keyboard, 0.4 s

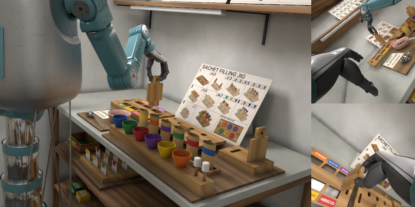R 23 291 1527, 0 100 0, 89 0 46, 33, tips 15 21 125, 21 72 126, 4 67 125. L -402 337 1616, 50 86 12, -83 51 -20, 96, tips 15 12 123, 21 -106 124, 4 -106 125. Base. Camera 495, 2 26 97, 100 -7 0

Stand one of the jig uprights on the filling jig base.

R> a57 f5 w78 x17 thumb 0 8 -2 index 0 -4 -2 middle 0 -2 -1
